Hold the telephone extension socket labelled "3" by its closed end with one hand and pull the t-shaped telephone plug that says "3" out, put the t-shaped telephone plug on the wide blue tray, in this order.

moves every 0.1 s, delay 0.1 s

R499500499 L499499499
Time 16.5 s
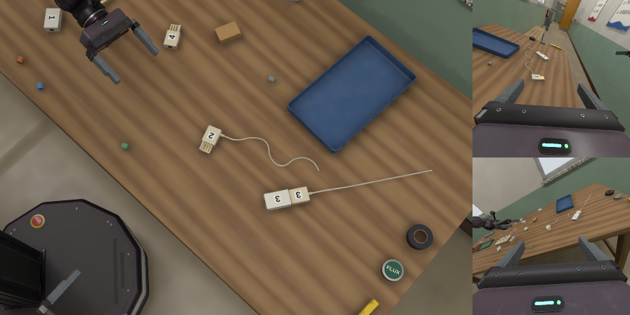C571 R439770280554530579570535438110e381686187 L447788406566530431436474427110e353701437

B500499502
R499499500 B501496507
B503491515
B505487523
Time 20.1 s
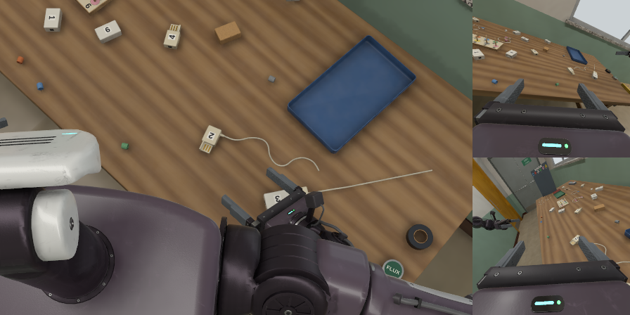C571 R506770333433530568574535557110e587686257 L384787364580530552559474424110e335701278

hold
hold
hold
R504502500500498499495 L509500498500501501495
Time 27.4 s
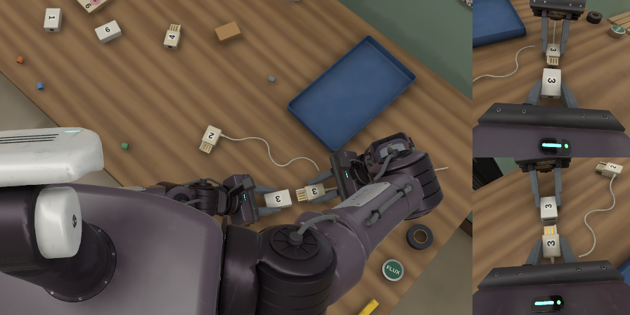C571 R550828345432572486479500598034e564710314 L525828340576562516521500402037e412739313

R516471503
R511470501e519471501
R505477499e513477501
R501487499
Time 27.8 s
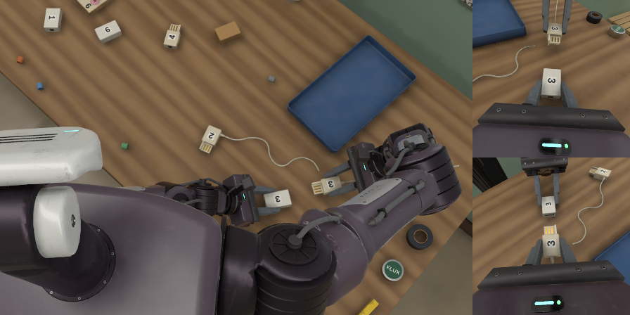C571 R556817346432572486479500598034e572698314 L525828340576563516521500402037e412739314

R499495499
hold
hold
hold
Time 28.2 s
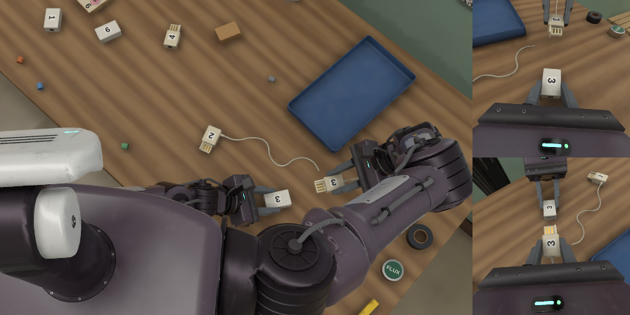C571 R557816346432572486479500598034e572697314 L525828340576563516521500402037e412739314

hold
R499498500
hold
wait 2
R499496503500503500500 L499499499500500500533
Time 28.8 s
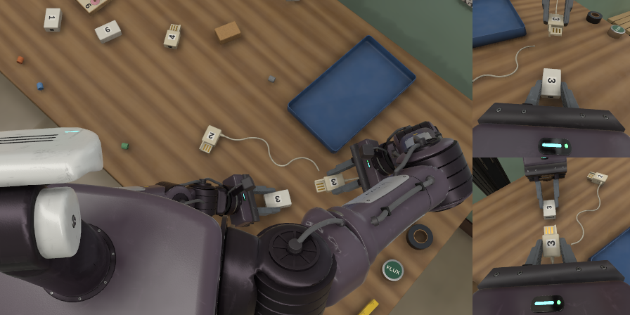C571 R557815347432572486479500598034e572697314 L525828340576563516521500402037e412739314

R498492508500506500500
R499489514500511500500
R499487519500515500500
R499486523500517500500
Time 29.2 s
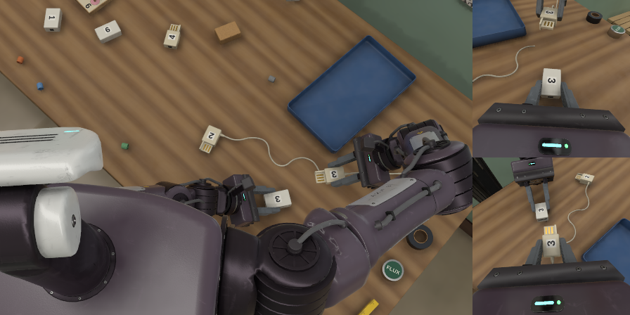C571 R557812353431572496495500600034e575695311 L525828340576563516521500402045e412739314

R499487525500518500500
R499488525501519500500 L497494499
R500490526501519500500 L495487499
R500492527500519500500 L490477498
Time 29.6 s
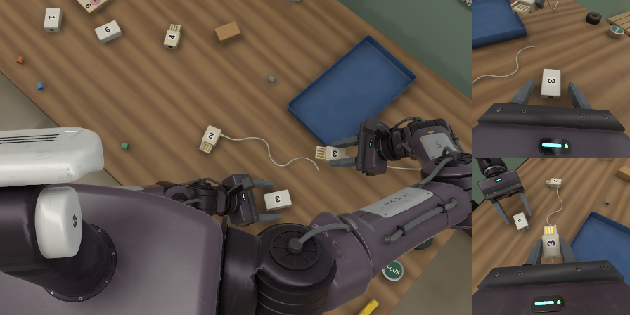C571 R557807366433572518526500596034e579693305 L524824339576563516521500402070e409739314

R499494527500519500500 L484468497
R500495527501519500500 L478463498
R500496527501518500500 L475462498
R501498527500518500500 L475465498
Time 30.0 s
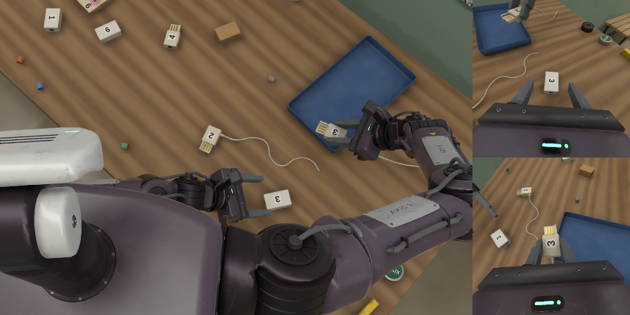C571 R557805377439572534549500587034e580695302 L515810339576563516521500402070e392737317

R502500527500519500500 L476470498
R502503527500519500500 L482479499
R501505526501519499500 L489487499
R501508525501519499500 L495493499
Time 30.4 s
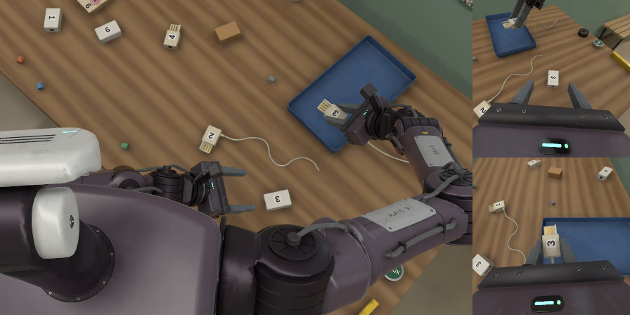C571 R559807389451572550572500570034e578699302 L508801339576563516521500402070e382734319

R502511522500518500500
R502518519500518500500
R502524515500517499500
R500529510500511499500
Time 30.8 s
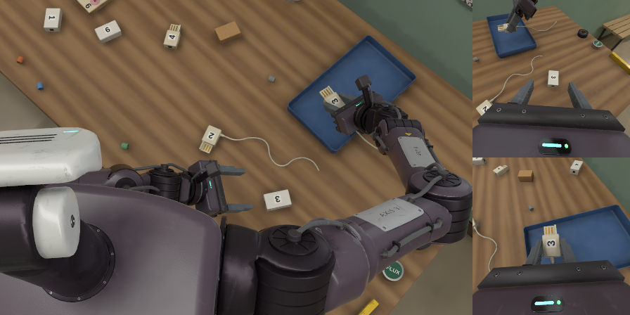C571 R560815398466572561588500548034e572707305 L507800339576563516521500402070e381733319

R499529506
R498523502
R499516499
R499510498
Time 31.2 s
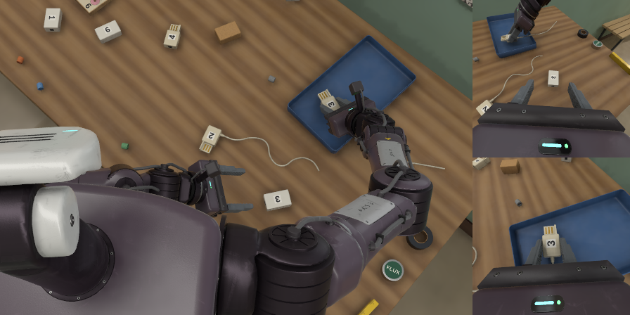C571 R560826400469572562589500545034e562717309 L507800339576563516521500402070e381733319

R499505498
R499501499
hold
hold
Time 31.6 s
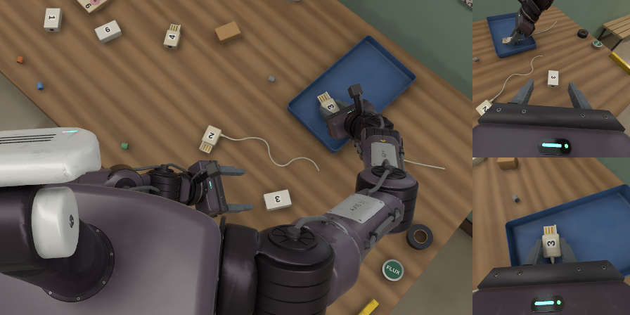C571 R560827400469572562589500545034e559718310 L507800339576563516521500402070e381734319

R498499499500500500522
hold
hold
hold
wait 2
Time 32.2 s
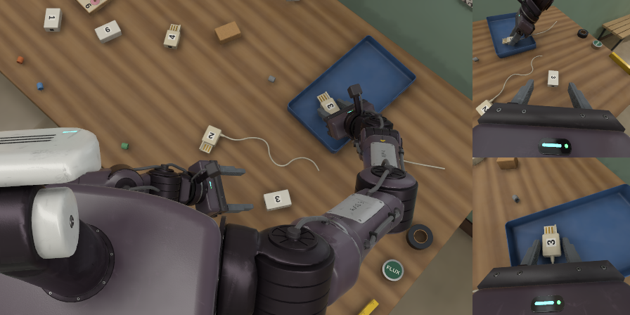C571 R560828400469572562589500545056e559718310 L507800339576563516521500402070e381734319

R499497498
R500491496
R502483494
R503471488
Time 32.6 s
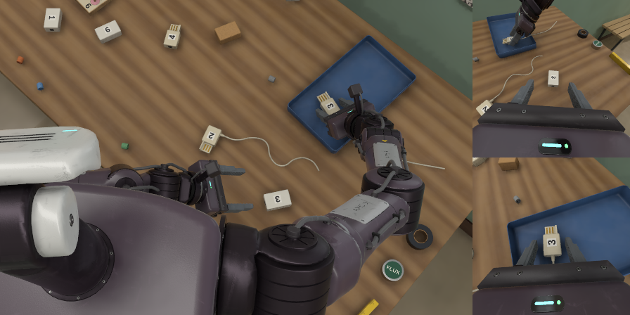C571 R561823399469572562589500545056e564715308 L507800339576563516521500402070e381734319

R503462482
R502458477
R499459475
R498469478
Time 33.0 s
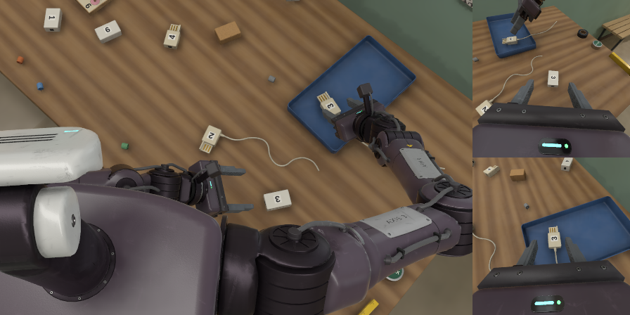C571 R562806389469572562590499545056e580700296 L507800339576563516521500402070e381734319

R498480486
R498490494
R499496498
hold
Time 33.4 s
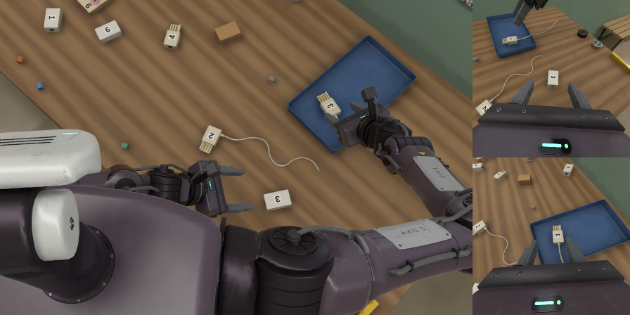C571 R561803386469572562589500545056e583695291 L507800339576563516521500402070e381733319

R499499499
hold
hold
hold
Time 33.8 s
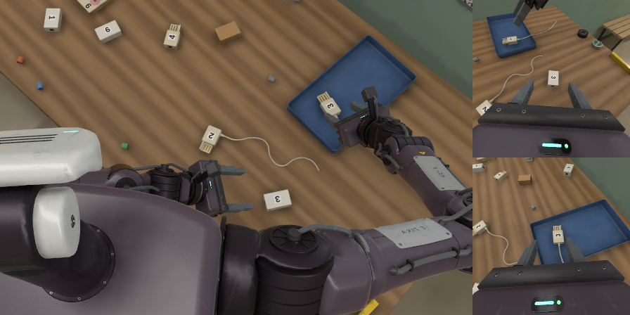C571 R561803386469572562589500545056e583695291 L507800339576563516521500402070e381733319

hold
hold
hold
hold
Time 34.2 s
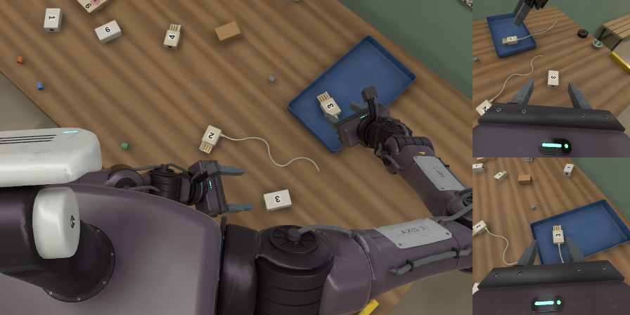C571 R561803386469572562589500545056e583695291 L507800339576563516521500402070e381733319

done
